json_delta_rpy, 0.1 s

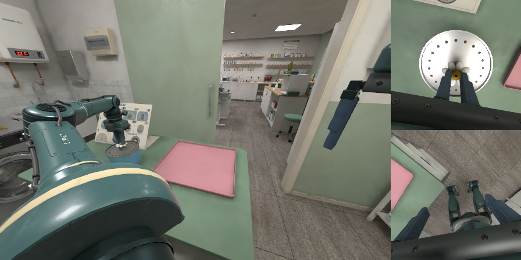R 351 32 376, 0 0 -100, 0 -100 0, 110. L 118 786 133, 0 0 -100, 59 -81 0, 18. Base. Head 54 24. Camera 84 74 471, 53 74 -41, 81 -59 0

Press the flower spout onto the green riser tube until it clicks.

{"left": {"grip": 0.09}}
